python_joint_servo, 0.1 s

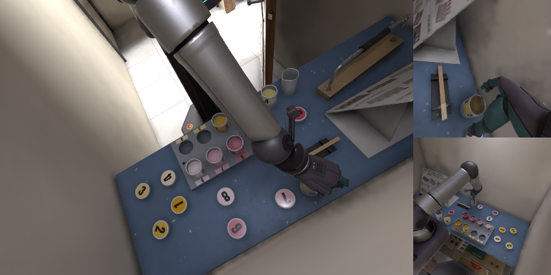R joints 11 75 19 69 38 18 -90, 678 96 107, 0 -1 -100, 69 72 -1, 88, tips 15 -5 124, 24 98 126, 6 98 125, -10 40 66, -21 39 59. Torso joints 875. Base. Camera 733 -88 697, -47 -2 -88, 43 87 -25
arm.servo_j([0.189, 1.303, 0.333, 1.212, 0.665, 0.318, -1.573])
arm.gripper.move(0.088)
arm.move_thumb(0.015, -0.005, 0.124)
arm.move_index(0.024, 0.098, 0.126)
arm.move_middle(0.006, 0.098, 0.125)
arm.move_ring(-0.010, 0.040, 0.066)
arm.move_little(-0.021, 0.039, 0.059)
torso.move(0.875)
base.move(0.000, 0.000, 0.000)

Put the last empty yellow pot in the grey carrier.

arm.servo_j([0.157, 1.321, 0.307, 1.153, 0.659, 0.346, -1.542])
arm.gripper.move(0.087)
arm.move_middle(0.006, 0.099, 0.125)
arm.move_little(-0.022, 0.039, 0.059)
